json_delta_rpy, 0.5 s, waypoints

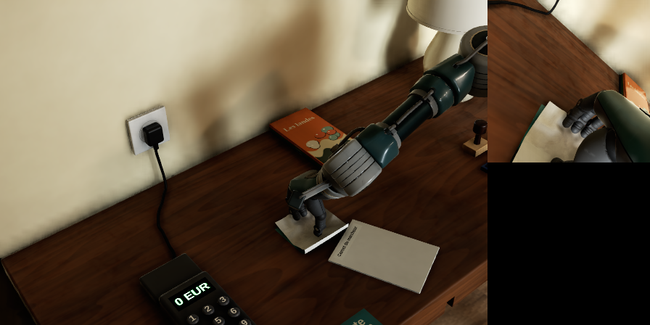R 635 -217 922, -3 -3 -100, 67 -74 0, 42, tips 16 18 125, 21 75 125, 4 75 125, -12 76 122, -28 78 109. Camera 579 653 1758, 15 -77 -62, -99 -15 -6

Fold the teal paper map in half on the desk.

{"arm": {"position": {"x": -0.4, "y": -0.1, "z": -9.6}, "thumb": {"thumb_x": -0.4, "thumb_y": -0.1, "thumb_z": -0.1}, "index": {"index_x": -0.4, "index_y": -0.4, "index_z": -0.3}, "middle": {"middle_x": 0.0, "middle_y": -0.6, "middle_z": -0.5}, "ring": {"ring_x": 0.0, "ring_y": 0.2, "ring_z": 0.0}, "little": {"little_x": 0.2, "little_y": 0.7, "little_z": 0.2}}}
